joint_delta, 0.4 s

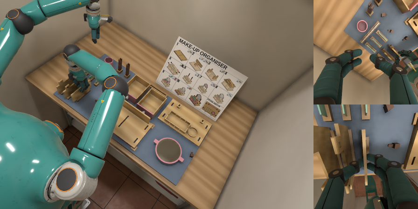R joints 128 15 -93 75 -70 78 -7, 432 138 81, -1 -6 -100, 1 -100 6, 2, tips 0 -11 145, 12 8 146, -12 8 146. L joints 120 51 -72 57 -82 105 -107, 620 201 245, 0 1 -100, -78 -63 0, 16, tips 0 17 145, 12 -16 146, -12 -16 146. Torso joints 421. Base. Camera 21 -417 1020, 52 17 -84, 55 -81 17

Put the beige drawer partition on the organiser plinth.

R510505508500508511498498t500529481i500477488m500478488 L500500500500500500500501t500499500i500500500m500500500
